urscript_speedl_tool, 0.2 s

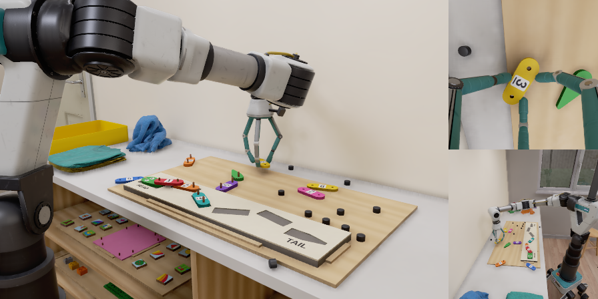R 106 366 1193, 0 100 0, -96 0 -27, 42, tips 0 -27 199, 23 14 199, -24 14 199. Base. Camera 409, -1 26 96, 100 2 0

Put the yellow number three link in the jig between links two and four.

speedl(in_tool([0.052, 0.090, -0.087, -0.01, -0.01, -1.15]), a=5)
rq_move(215)
set_thumb([0.000, 0.000, 0.000])
set_index([0.000, 0.000, 0.000])
set_middle([0.000, 0.000, 0.000])
set_base([0.000, 0.000, 0.00])
